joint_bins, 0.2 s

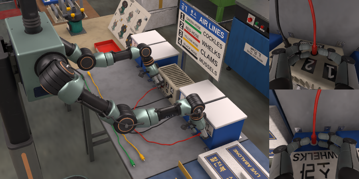R joints 39 13 56 16 -79 -100, 675 -339 61, 29 6 -96, -5 100 5, 19, tips 0 -19 129, 12 18 130, -12 17 131. L joints 39 -10 55 8 -75 -86, 677 72 61, 28 -30 -91, 5 95 -30, 19, tips 0 19 129, 12 -17 130, -12 -17 130. Torso joints 821. Base. Camera -77 -1205 1202, 33 71 -62, 91 -42 0

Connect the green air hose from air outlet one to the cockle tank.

111 132 169 128 106 153 46 128 128 128 128 128 128 128 128 128 110 127 173 118 104 144 47 128 127 127 128 127 128 128 128 128 128 128 128 128
